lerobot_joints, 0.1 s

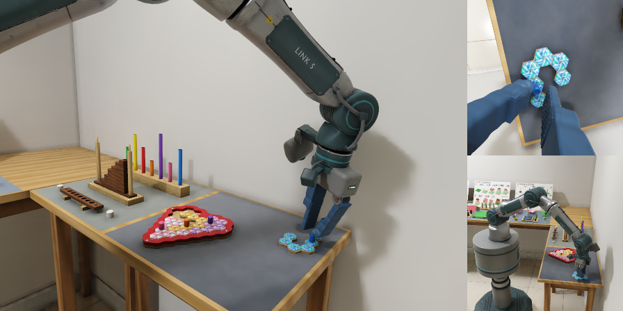R joints 44 53 72 15 57 -16, 553 -431 44, 14 18 -97, 59 78 23, 18. Torso joints 135. Camera -40 -505 307, 90 39 -21, 40 -91 5
{"j1.pos": 44.2, "j2.pos": 53.4, "j3.pos": 71.7, "j4.pos": 15.5, "j5.pos": 57.3, "j6.pos": -16.0, "grip.pos": 20, "t1.pos": 135.3}

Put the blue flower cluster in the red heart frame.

{"j1.pos": 44.2, "j2.pos": 53.6, "j3.pos": 71.8, "j4.pos": 15.5, "j5.pos": 56.9, "j6.pos": -16.0, "grip.pos": 20, "t1.pos": 135.3}
